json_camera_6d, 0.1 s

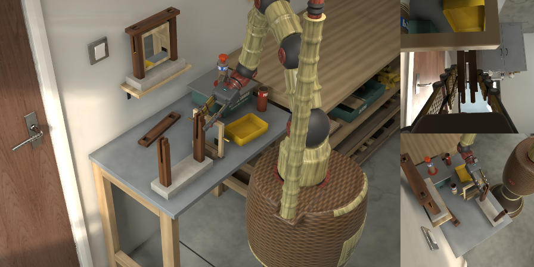R 8 -40 2073, -62 75 -25, 74 43 -52, 39. Camera 1485, 0 -78 -63
{"arm": {"position": [0.008, -0.040, 2.073], "rotation": [0.278, 0.507, 0.816, 0.736, 0.433, -0.520], "gripper": 0.039}}

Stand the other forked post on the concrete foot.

{"arm": {"position": [0.008, -0.037, 2.075], "rotation": [0.285, 0.499, 0.819, 0.737, 0.432, -0.520], "gripper": 0.058}}
